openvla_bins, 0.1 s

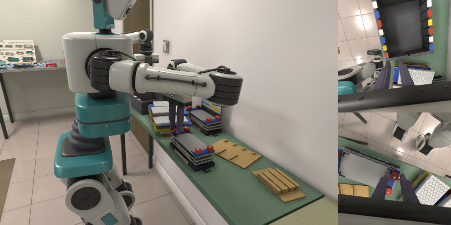R 27 69 945, -3 92 38, -63 -31 71, 33. L -126 -160 1261, -2 93 37, 90 -14 41, 23. Base. Camera 500, 2 -93 -37

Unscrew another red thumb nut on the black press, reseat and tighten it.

128 128 128 130 88 112 65 128 128 128 128 128 128 46 128 128 128
